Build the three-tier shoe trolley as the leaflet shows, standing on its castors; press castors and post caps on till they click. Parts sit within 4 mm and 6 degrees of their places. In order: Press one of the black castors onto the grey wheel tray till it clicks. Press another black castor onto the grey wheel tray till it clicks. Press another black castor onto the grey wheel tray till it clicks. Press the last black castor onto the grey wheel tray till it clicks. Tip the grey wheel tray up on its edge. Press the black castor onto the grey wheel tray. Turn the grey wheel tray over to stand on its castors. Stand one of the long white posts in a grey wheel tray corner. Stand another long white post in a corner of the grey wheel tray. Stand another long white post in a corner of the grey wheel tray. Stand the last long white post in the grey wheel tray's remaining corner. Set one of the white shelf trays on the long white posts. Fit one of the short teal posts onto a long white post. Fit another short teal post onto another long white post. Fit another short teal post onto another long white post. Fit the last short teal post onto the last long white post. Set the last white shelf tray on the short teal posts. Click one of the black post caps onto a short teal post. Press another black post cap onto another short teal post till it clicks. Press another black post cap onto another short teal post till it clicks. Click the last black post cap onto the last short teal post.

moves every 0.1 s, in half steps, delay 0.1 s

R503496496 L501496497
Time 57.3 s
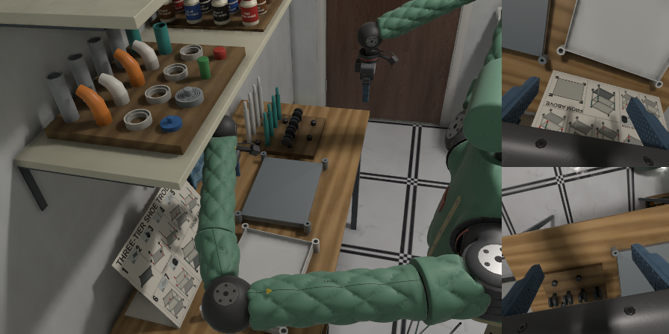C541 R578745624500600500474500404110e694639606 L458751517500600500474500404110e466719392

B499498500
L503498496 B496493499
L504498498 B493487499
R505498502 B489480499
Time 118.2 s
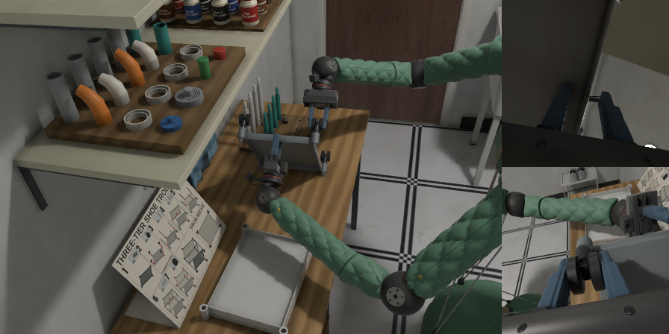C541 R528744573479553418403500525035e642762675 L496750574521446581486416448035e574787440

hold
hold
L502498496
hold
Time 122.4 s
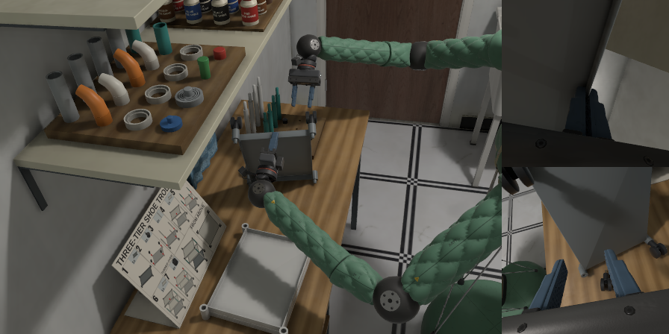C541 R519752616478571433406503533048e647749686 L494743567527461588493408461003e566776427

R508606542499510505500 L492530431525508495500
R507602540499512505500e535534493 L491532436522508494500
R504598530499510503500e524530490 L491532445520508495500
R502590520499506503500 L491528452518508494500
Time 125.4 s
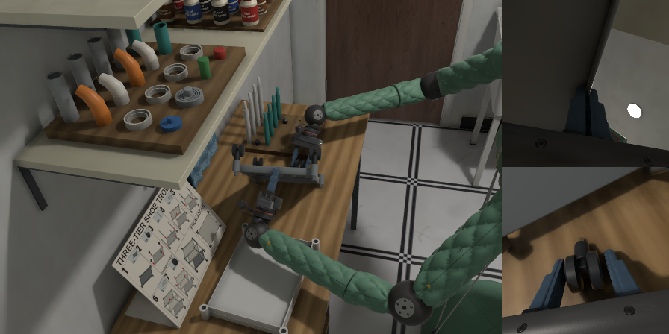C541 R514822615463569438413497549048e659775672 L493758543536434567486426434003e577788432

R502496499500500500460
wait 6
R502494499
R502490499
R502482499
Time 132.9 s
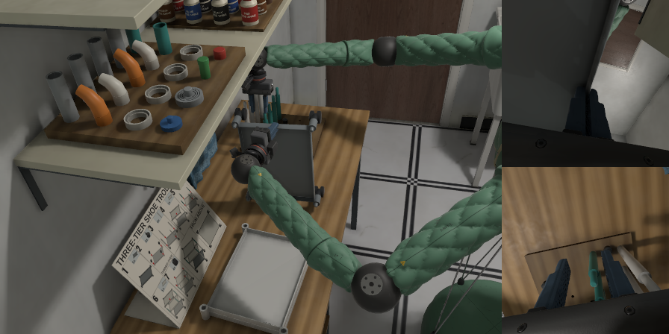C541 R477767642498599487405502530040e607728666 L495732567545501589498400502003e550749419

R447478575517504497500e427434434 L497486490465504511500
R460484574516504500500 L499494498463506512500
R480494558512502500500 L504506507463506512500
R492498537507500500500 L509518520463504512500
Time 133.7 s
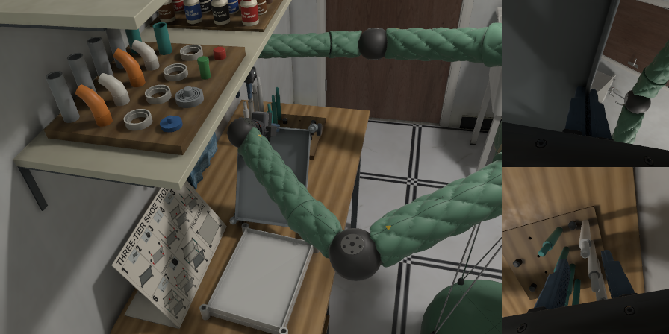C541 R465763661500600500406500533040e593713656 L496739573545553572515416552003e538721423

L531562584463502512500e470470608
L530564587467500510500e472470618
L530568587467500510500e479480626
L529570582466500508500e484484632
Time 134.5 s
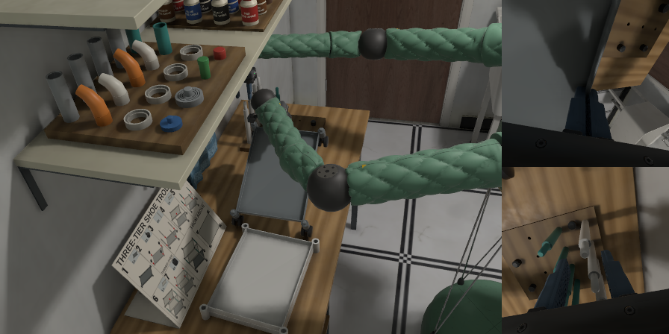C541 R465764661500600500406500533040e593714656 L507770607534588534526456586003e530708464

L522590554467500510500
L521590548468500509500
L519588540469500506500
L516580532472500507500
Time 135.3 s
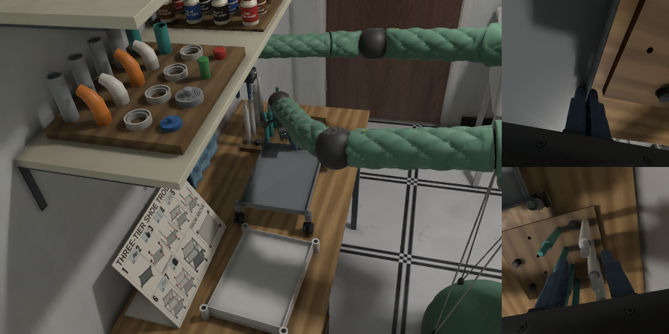C541 R465764661500600500406500533040e593714656 L512804623522597496529497596003e538712507

L503520501494500501500
L504510500
L503506498499500498500
hold
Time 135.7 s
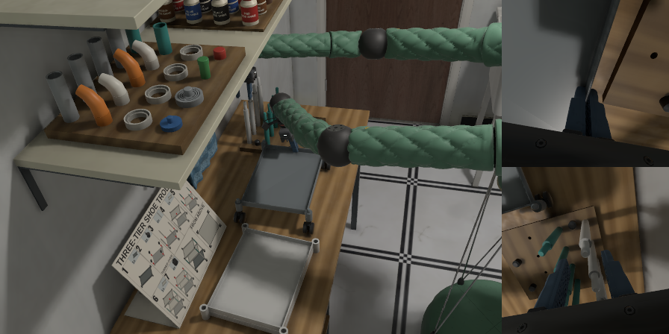C541 R465763661500600500406500533040e593714656 L513807624521597493529500596003e541714512

hold
L502496496500500500500
hold
hold
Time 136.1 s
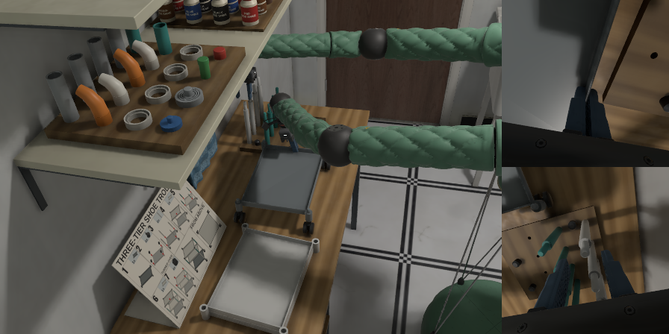C541 R465764661500600500406500533040e593714655 L513807624521597493529500596003e541714512

hold
L504494495
hold
hold
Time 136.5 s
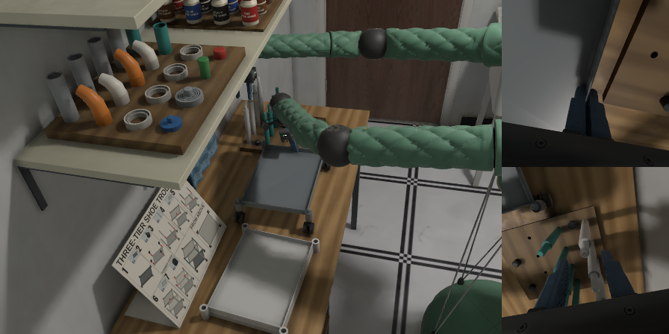C541 R465764661500600500406500533040e593714656 L513807624521597493529500596003e540714512

hold
L501494497500500500527
hold
hold
hold
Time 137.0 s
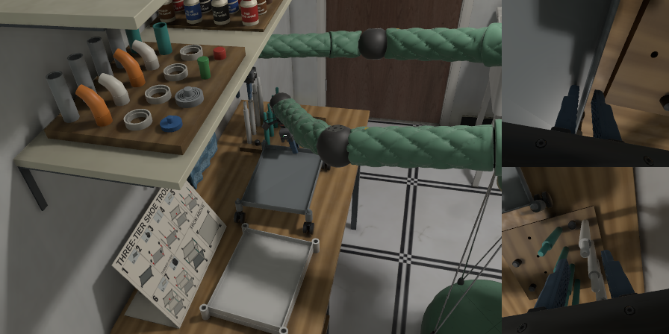C541 R465763661500600500406500533040e593714656 L513807624521597493529500596028e540714511

hold
R502502496 L502496499
R502512496 L500492500499500498500
R502532496 L498476497
R502550496 L495456491500502500500
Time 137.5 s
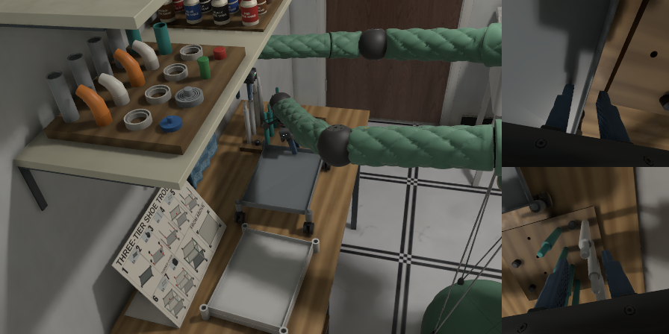C541 R465765661500600500406500533040e593714656 L513806624522597493529501596030e541714512

R502564496 L491446473501508502500
R502566496 L491450449501516502500
R502560496 L493466421503524501500
R504550495 L494480399505530501500
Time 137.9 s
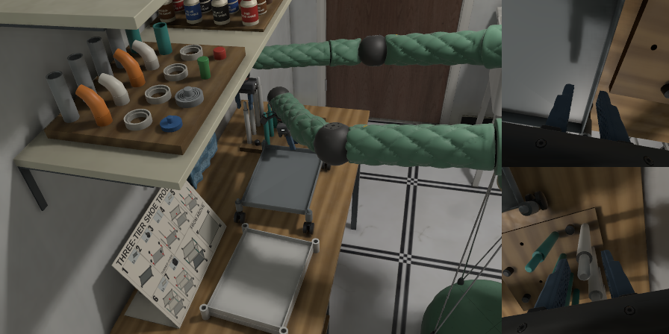C541 R465778661500600500406500533040e593720653 L511797619521597492535500594030e537708506

R505534497 L495492385505534501500
R503518498501502502460 L497496384505534501500
L496498382505536501500
R503500498 L495498380505536501500
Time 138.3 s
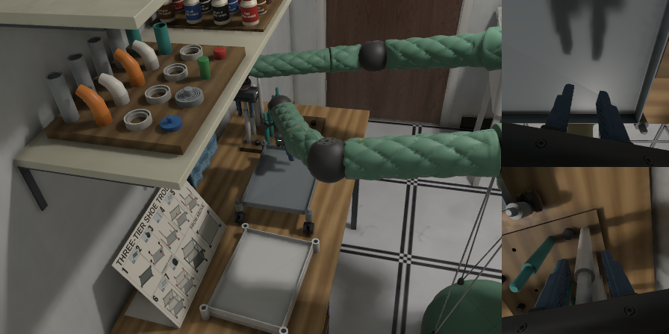C541 R465786661500600500406500533040e593724652 L510795597517598491555498583030e531704483

L496498382503536501500
L496498382503536501500
L495498380505536501500e500494405
L494498383505536501500
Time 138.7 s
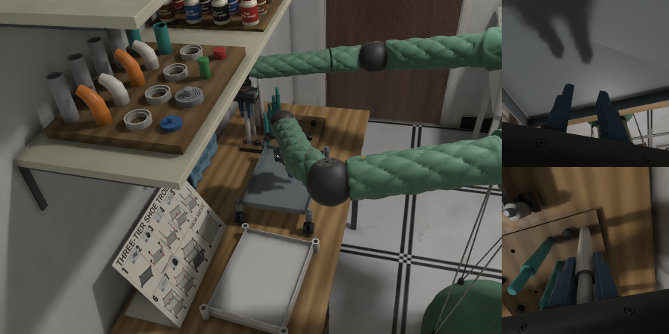C541 R465787661500600500406500534020e593724652 L508795573513599491575496566030e529701460

L495496385505534501500
L497496384504534502500
R503492498 L495498380504536502500
R503484498 L496498386505536501500
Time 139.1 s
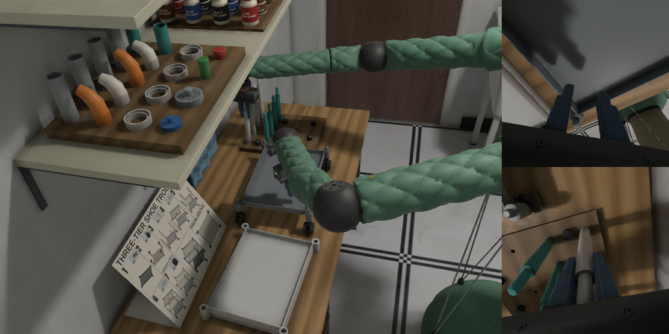C541 R465787661500600500406500534020e593724651 L507795548509599492589495545030e531698436

R503470498 L494500383504536500500e525498409
R502454496 L496500386504534502500e529496414
R503444489 L496504386504534502500e530498420
R502444476500498500500e470472473 L496512386505536501500e532504416
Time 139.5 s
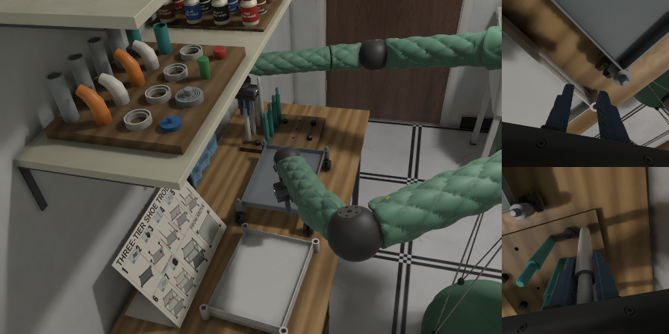C541 R465781660500600500406500534020e593722652 L506795525506600493598495520030e537696414

R499450450e469480467 L496516386505536501500
R495462424499496498500e469486455 L496520389504534502500
R495478404499494498500e468496449 L498524390504536502500
R493482393500494500500 L496524389505536501500
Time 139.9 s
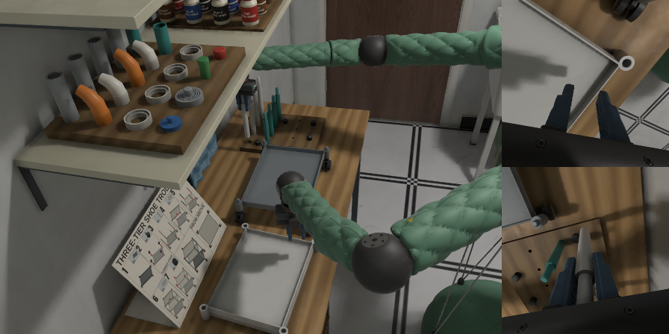C541 R464772651500600500405500532020e592719652 L505799501503600496600497494030e546695394

R494482390500494500500 L498522397505532501500
R494484390498494501500 L499520410504528502500
R495484392498494501500 L500514433501522502500
R495486389500494500500e461496433 L501508453501516502500
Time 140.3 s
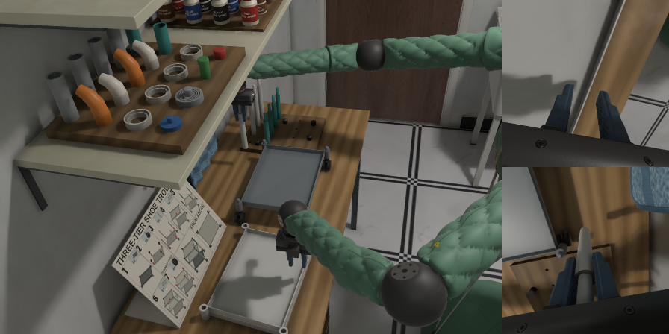C541 R462769628500600501404500528020e589720647 L503805480501600499596499471030e557697378

R494486390499494498500e460490428 L500502477500508500500
R493484388499494498500e459492422 L502498492500504500500
R494484390498494501500e460496424
R495482387498494501500e461492421
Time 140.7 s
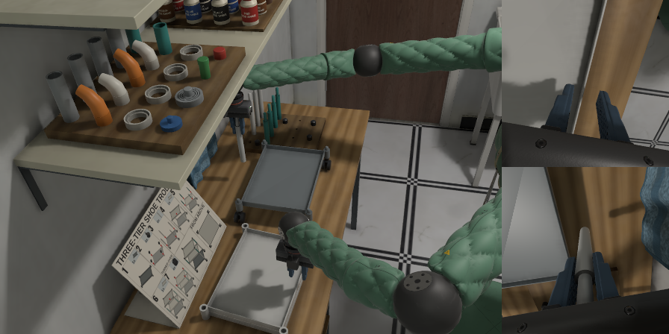C541 R460767605501600500403500524020e583720637 L503806473501600500593499463030e561697373

R496482389500494500500
R495482387500494500500
R494482390500494500500
R494482390498494501500
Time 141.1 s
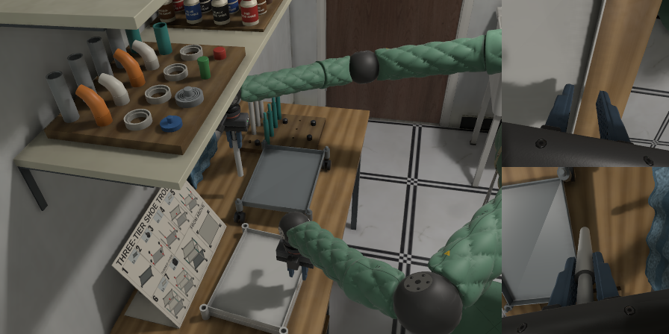C541 R458764581500600500402500519020e578719625 L503806473501600500593499463030e561697373

R495484396501494502500e466482406
R497486411501496502500e470480413
R499488431498496501500e477484425
R502490455
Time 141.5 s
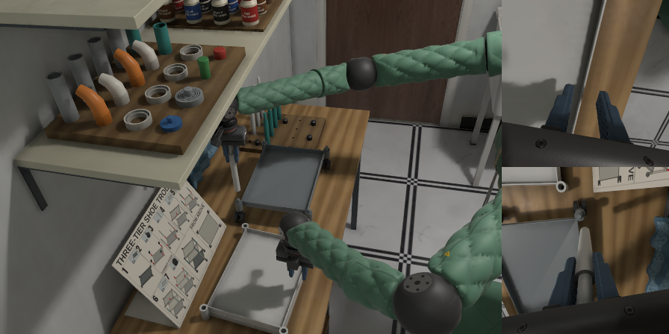C541 R456761559500600501401500515020e573717611 L503806473501600500593499463030e561697373

R503494477
R502494492
hold
hold
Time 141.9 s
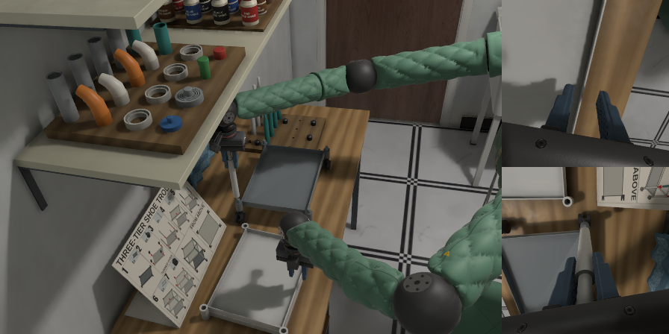C541 R456761553500600500401500514020e571717607 L503806473501600500593499463030e561697374

R504496500
hold
hold
L503496505
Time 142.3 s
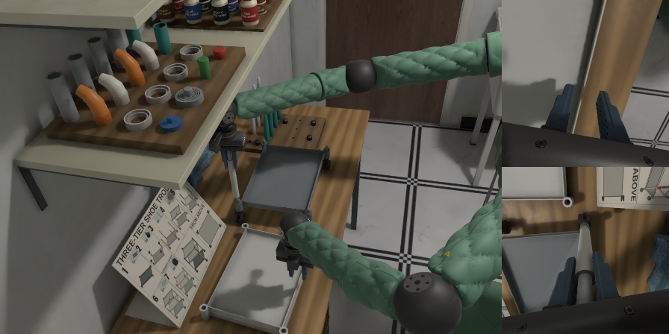C541 R456760552500600500401500514020e571717607 L503806473501600500593499463030e561697373

hold
hold
hold
hold
R504500502
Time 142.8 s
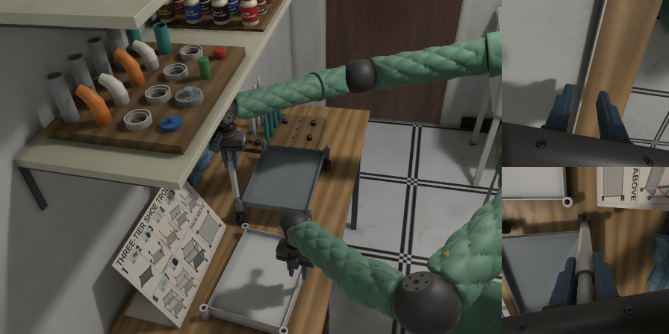C541 R456760553500600500401500514020e571717607 L503806473501600500593499463030e561697374

R505508504
R506516506
R506520503502500499500
R506520503
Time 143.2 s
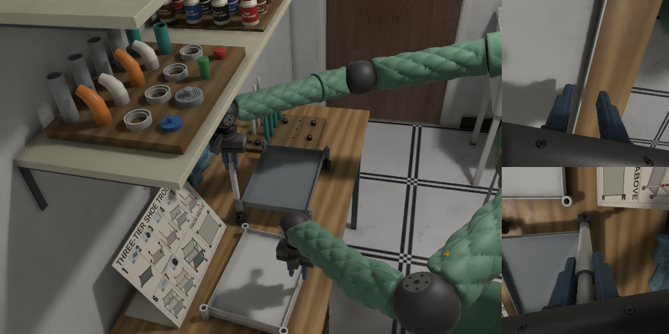C541 R456763553500600500401500514020e572718607 L503806473501600500593499463030e561697374

R505520501
R504518502
R503516501
R503510501
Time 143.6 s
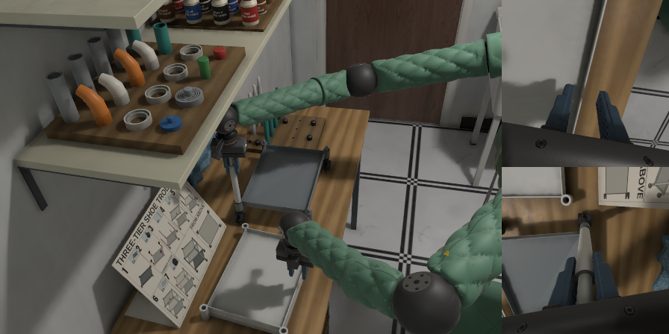C541 R456768553501600501401500514020e572720607 L503806473501600500593499463030e561697374

R503506501
hold
hold
R504496502
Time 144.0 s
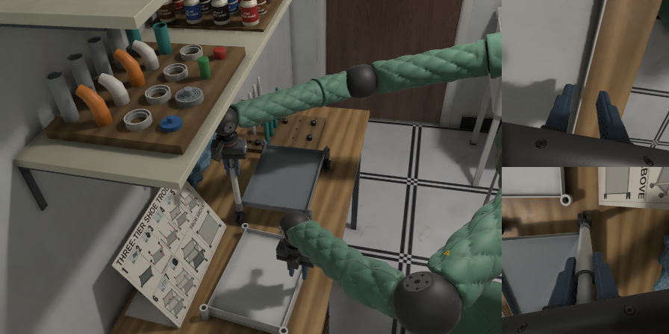C541 R456769553501600501401500514020e572721606 L503806473501600500593499463030e561697374

hold
hold
hold
R505498501500500500520
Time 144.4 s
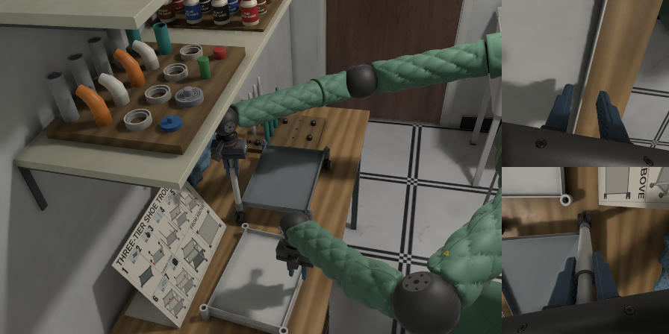C541 R456769554501600501401501514020e572721606 L503806473501600500593499463030e561697374

hold
hold
hold
R503494501
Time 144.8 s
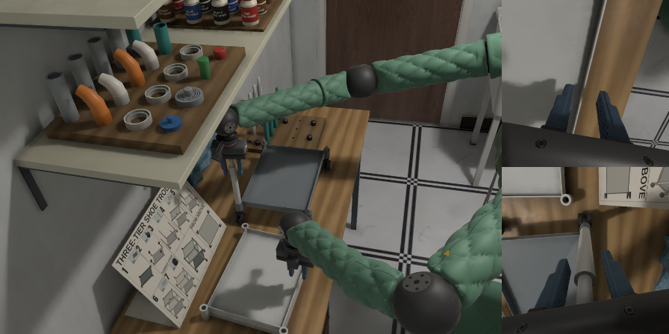C541 R456769554501600501401501514040e572721606 L503806473501600500593499463030e561697374

R503490501
R504482500499500503500
R504462500
R503440501
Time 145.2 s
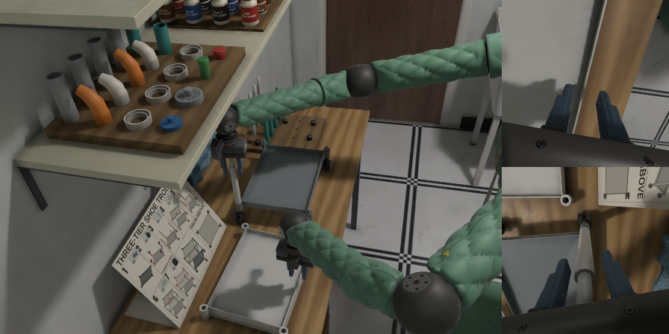C541 R456767553500600501401500514040e572721607 L503806473501600500593499463030e561697374

R504420502
R505414504
R506426522e489456490
R507442540500502500500
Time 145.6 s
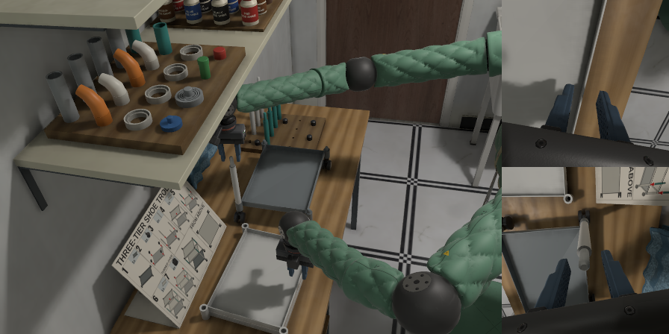C541 R456752554500600501401499514040e571715608 L503806473501600500593499463030e561697374

R511470570
R514492591499504498500
R514508608499506498500
R514512612500506500500e517504545
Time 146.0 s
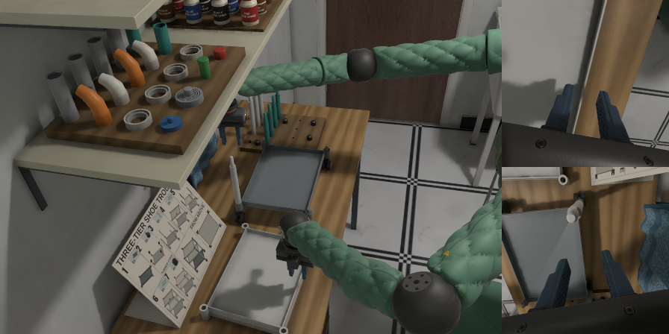C541 R458747569500600501401500517040e573712617 L503806473501600500593499463030e561697374

R516514615500506500500
R518512614
R516514611500504500500
R515514614500506500500
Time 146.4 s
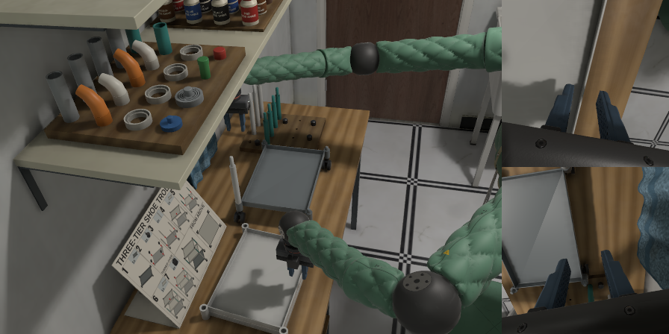C541 R460751593500600501402500520040e579714632 L503806473501600500593499463030e561697374

R514512612500506500500e518500531
R516514611500506500500e515496530
R514514612e514496524
R515514614500504500500e512496521
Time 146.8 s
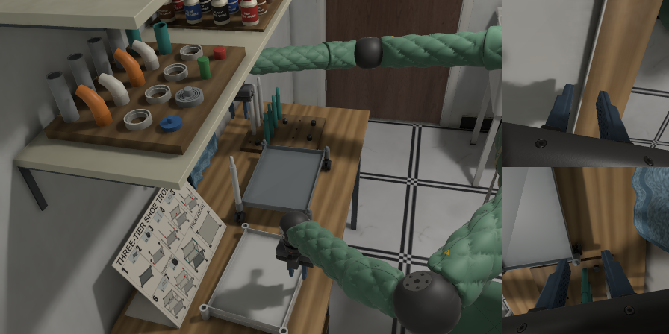C541 R463754616500600501403500524040e586715644 L503806473501600500593499463030e561697374

R516512611500506500500
R516512611500506500500
R516512611500506500500
R516514611
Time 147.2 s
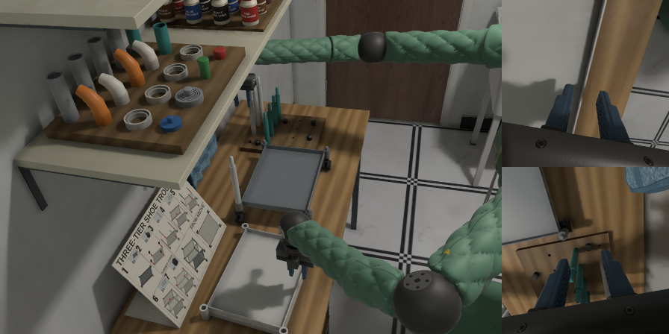C541 R465758640501600500404500528040e591716653 L503806473501600500593499463030e561697374

R517516613501504502500
R514514612501506502500e495484499
R516512607500506500500
R514508591500504500500
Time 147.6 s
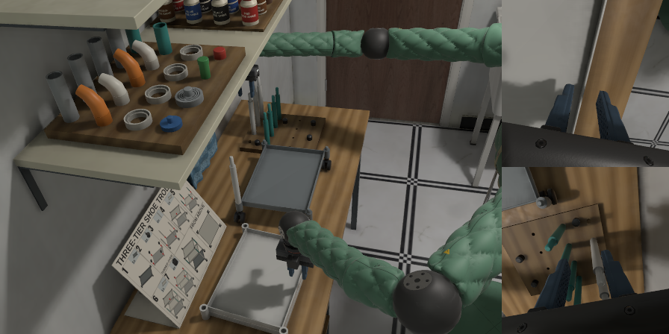C541 R468761663500600500405500531040e596715658 L503806473501600500593499463030e561697373

R511506567
R509502543501502502500
R508500521
R505498509
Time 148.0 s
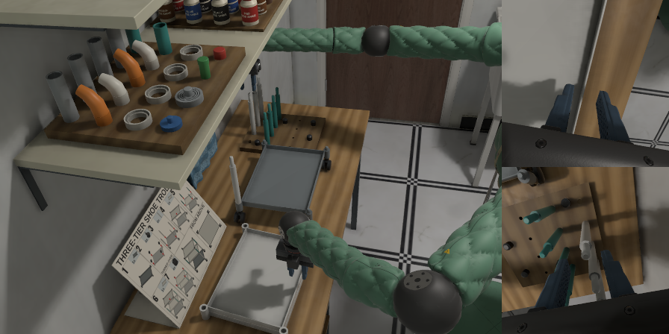C541 R469763676500600500406500533040e597713660 L503806473501600500593499463030e561697373

hold
hold
R504508500
R504520500
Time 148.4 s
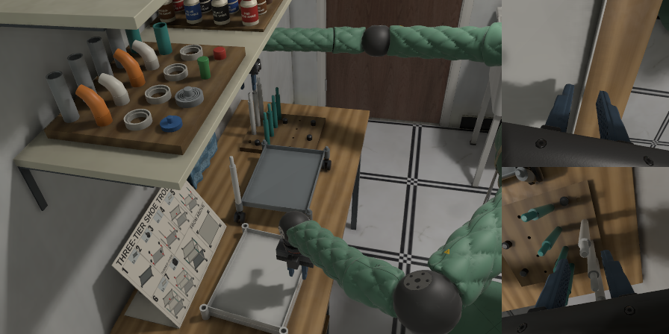C541 R469763676500600501406500533040e597713660 L503806473501600500593499463030e561697373

R504542500
R504558500
R504570500
R504568500
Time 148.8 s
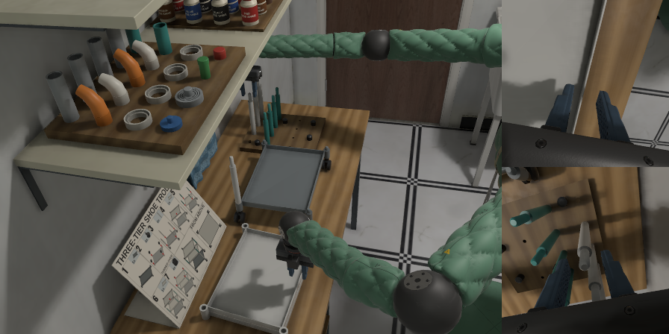C541 R470773676500600501406500533040e597717659 L503806473501600500593499463030e561697373

R504558500
R507548500e469508458
R505526501
R505512501
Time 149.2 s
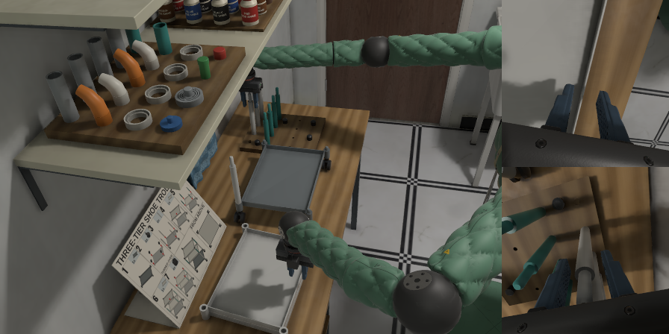C541 R469785676500600501406500533040e596722657 L503806473501600500593499463030e561697373

hold
hold
R504496500498502501460
hold
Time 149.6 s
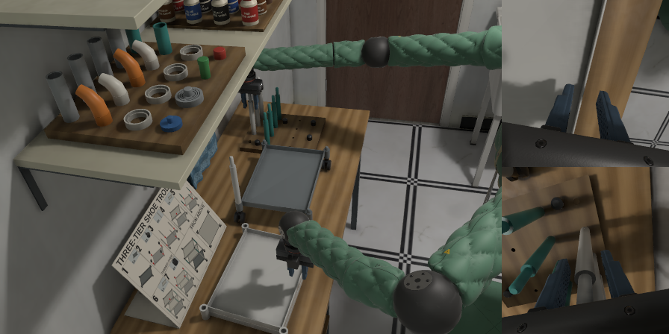C541 R470786676500600501406500533040e596723656 L503806473501600500593499463030e561697373

R504498500500500500500
hold
R504496500
R505490501
